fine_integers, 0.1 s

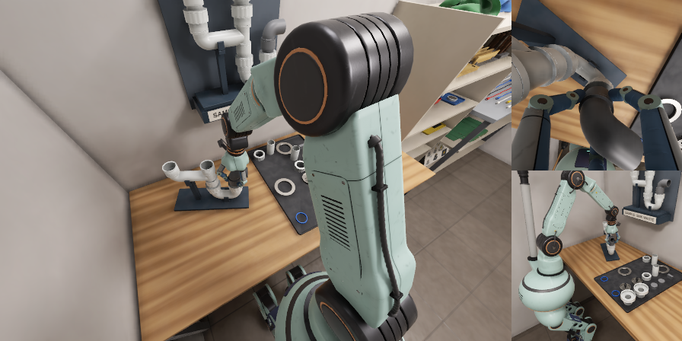R 447 52 149, 4 11 -99, -30 -95 -12, 40, tips 0 -27 145, 24 13 144, -26 13 144. Base. Camera 38 174 709, 56 -29 -77, -47 -88 0
44710,5183,14917,-29896,4592,-340,3973,0,-2694,14476,2426,1319,14379,-2575,1344,14423,0,0,0

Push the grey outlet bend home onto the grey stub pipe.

44735,5236,13285,-29901,4629,-174,2488,0,553,12680,-1459,-882,11611,1427,-818,11739,18,7,1
